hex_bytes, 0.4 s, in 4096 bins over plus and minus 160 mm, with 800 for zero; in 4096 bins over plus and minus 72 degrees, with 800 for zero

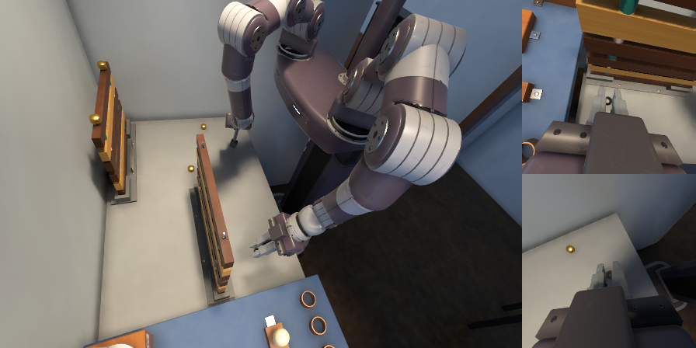R 20 655 781, -5 75 66, 100 0 8, 15. L 106 620 247, -63 76 -16, -27 -2 96, 15. Base. Camera 1522, 15 76 63, 98 -19 0

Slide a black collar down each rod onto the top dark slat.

7F06B54B89238126A9E72BBA83651C7A07AA7A7E5F800800800
